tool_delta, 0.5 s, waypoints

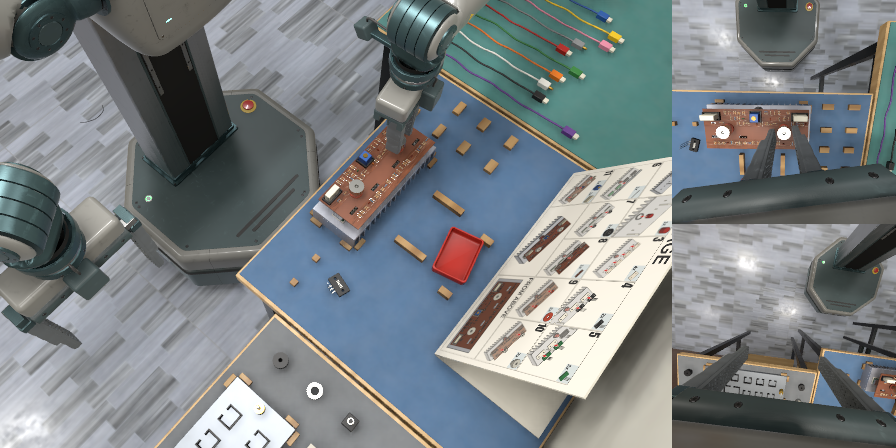R -280 713 207, 0 100 0, 65 0 76, 128. L 109 822 513, 0 100 0, 51 0 86, 30. Base. Camera 920, 0 92 40, 100 0 0

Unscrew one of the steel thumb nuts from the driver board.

R500501499500500500500 L499500500500500641500 B500500500
